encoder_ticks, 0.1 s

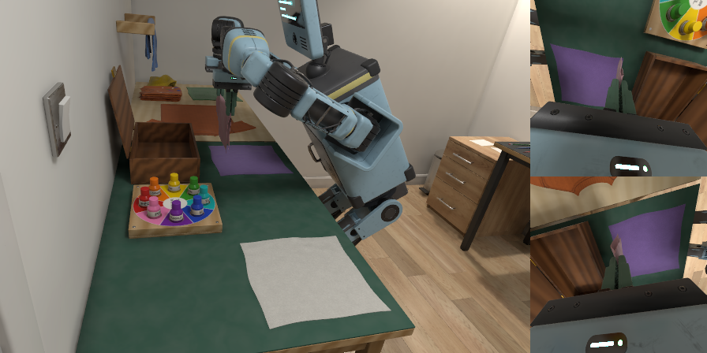R joints 150 35 -87 106 -64 101 -19, 447 -137 227, 0 0 -100, -100 -7 0, 2. L joints 149 28 -85 105 -63 100 -6, 433 88 225, 0 0 -100, 100 6 0, 2. Torso joints 300. Base. Camera 565 1166 551, -22 -87 -44, -98 19 11
3757,2445,1057,3257,1322,3195,1829,2,3745,2363,1080,3244,1326,3182,1979,2,300,0,0,2048

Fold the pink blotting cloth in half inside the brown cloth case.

3751,2425,1058,3176,1303,3221,1765,3,3745,2333,1077,3164,1310,3203,1939,3,300,0,0,2048
